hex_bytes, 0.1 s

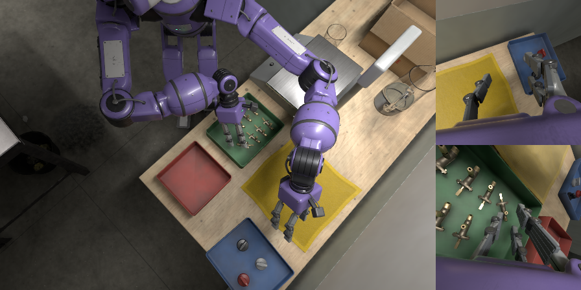R 89 984 312, 23 81 -54, -39 -43 -81, 25. L 239 864 7, 4 81 -58, -83 -30 -47, 80. Camera 1029, 1 96 28, 100 -1 0

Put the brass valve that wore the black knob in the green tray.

84C86F72681C80C813CDF8008008008008008005F2
